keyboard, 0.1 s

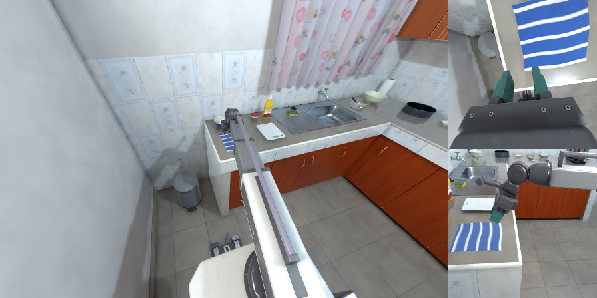R 24 582 819, -12 90 42, 96 0 28, 36. Camera 1635, 0 67 74, 100 0 0

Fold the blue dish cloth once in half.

> f10
